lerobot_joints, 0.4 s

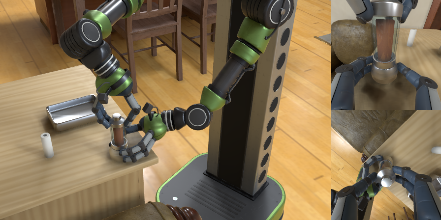R joints -18 26 60 38 -95 77, 562 2 116, 2 0 -100, 51 -86 1, 32, tips 0 -26 145, 12 23 146, -12 25 147. L joints -19 10 32 127 -46 -52, 558 -1 21, 94 -24 -23, -27 -96 -7, 47, tips 0 31 144, 12 -31 146, -12 -36 146. Torso joints 829. Base. Camera 1147 661 751, -63 -53 -57, -64 77 -1
{"right_j1.pos": -17.6, "right_j2.pos": 26.0, "right_j3.pos": 60.5, "right_j4.pos": 38.4, "right_j5.pos": -94.9, "right_j6.pos": 77.1, "right_grip.pos": 26, "right_thumb_x.pos": 0.0, "right_thumb_y.pos": -25.9, "right_thumb_z.pos": 144.6, "right_index_x.pos": 11.5, "right_index_y.pos": 22.6, "right_index_z.pos": 145.9, "right_middle_x.pos": -11.5, "right_middle_y.pos": 24.7, "right_middle_z.pos": 146.5, "left_j1.pos": -19.4, "left_j2.pos": 10.0, "left_j3.pos": 31.8, "left_j4.pos": 127.4, "left_j5.pos": -46.4, "left_j6.pos": -51.9, "left_grip.pos": 38, "left_thumb_x.pos": 0.0, "left_thumb_y.pos": 31.2, "left_thumb_z.pos": 144.4, "left_index_x.pos": 11.5, "left_index_y.pos": -30.6, "left_index_z.pos": 146.4, "left_middle_x.pos": -11.5, "left_middle_y.pos": -35.8, "left_middle_z.pos": 145.7, "t1.pos": 828.5, "forward.pos": 0.0, "left.pos": 0.0, "turn_left.pos": 0.0}

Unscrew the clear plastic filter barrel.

{"right_j1.pos": -18.7, "right_j2.pos": 31.8, "right_j3.pos": 51.0, "right_j4.pos": 32.2, "right_j5.pos": -106.5, "right_j6.pos": 55.2, "right_grip.pos": 32, "right_thumb_x.pos": 0.0, "right_thumb_y.pos": -30.1, "right_thumb_z.pos": 144.8, "right_index_x.pos": 11.5, "right_index_y.pos": 27.7, "right_index_z.pos": 146.0, "right_middle_x.pos": -11.5, "right_middle_y.pos": 29.5, "right_middle_z.pos": 146.5, "left_j1.pos": -19.2, "left_j2.pos": 9.9, "left_j3.pos": 31.8, "left_j4.pos": 127.4, "left_j5.pos": -46.7, "left_j6.pos": -51.8, "left_grip.pos": 26, "left_thumb_x.pos": 0.0, "left_thumb_y.pos": -2.5, "left_thumb_z.pos": 130.8, "left_index_x.pos": 11.5, "left_index_y.pos": -2.3, "left_index_z.pos": 136.8, "left_middle_x.pos": -11.5, "left_middle_y.pos": -7.3, "left_middle_z.pos": 138.0, "t1.pos": 828.3, "forward.pos": 0.0, "left.pos": -0.1, "turn_left.pos": 0.0}
